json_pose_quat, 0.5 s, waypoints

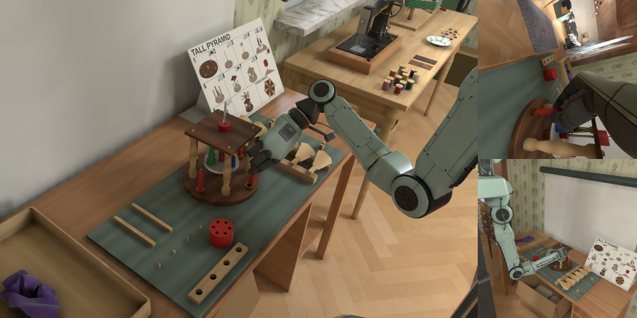R 524 62 106, 52 25 -82, -28 95 11, 0, tips 20 43 148, 22 70 150, 8 54 76, -14 52 68. Base. Camera 30 777 821, 48 -62 -62, -75 -66 8
{"arm": {"position": [0.524, 0.062, 0.106], "rotation": [0.287, -0.120, 0.946, 0.093], "gripper": 0.000, "thumb": [0.020, 0.043, 0.148], "index": [0.022, 0.070, 0.150], "middle": [0.008, 0.054, 0.076], "ring": [-0.014, 0.052, 0.068]}, "base": [0.000, 0.000, 0.000]}

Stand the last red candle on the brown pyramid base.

{"arm": {"position": [0.526, 0.067, 0.100], "rotation": [0.285, -0.120, 0.946, 0.094], "thumb": [0.022, 0.061, 0.142], "index": [0.024, 0.053, 0.143], "ring": [-0.014, 0.051, 0.068]}}
